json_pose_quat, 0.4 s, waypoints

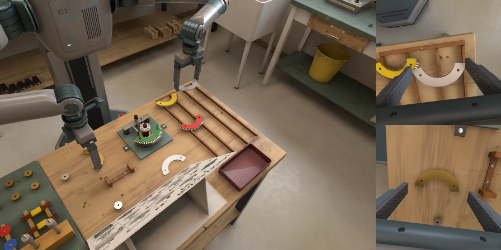R 500 -219 55, 0 0 -100, 100 -2 0, 128. L 425 311 67, 0 0 -100, -1 100 0, 113. Base. Camera 1067 -339 821, -44 48 -76, 66 75 9
{"right": {"position": [0.500, -0.219, 0.055], "rotation": [0.002, 0.714, 0.700, 0.000], "gripper": 0.128}, "left": {"position": [0.425, 0.311, 0.067], "rotation": [0.002, -0.003, 1.000, -0.001], "gripper": 0.113}, "base": [0.000, 0.000, 0.000]}

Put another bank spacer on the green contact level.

{"right": {"position": [0.500, -0.220, 0.054], "rotation": [0.001, 0.714, 0.700, 0.001]}, "left": {"position": [0.480, 0.165, 0.107], "rotation": [0.022, -0.003, 1.000, 0.000], "gripper": 0.107}}
